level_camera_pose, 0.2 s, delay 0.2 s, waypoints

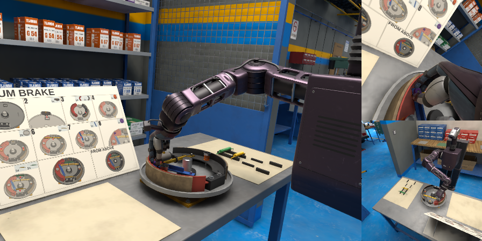R -48 301 786, 0 100 0, -41 0 91, 9, tips 13 27 105, 21 47 105, 5 49 105, -9 35 48, -18 35 44. Base. Camera 378, 2 22 98, 100 -8 0
R488575447500600500459500591009t500500500i500500500m500500500r500500500l500500500 B500500500

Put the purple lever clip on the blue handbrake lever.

R488575447500600500460500592016t500495500i500505500m500505500r501499501l500499500 B500501500
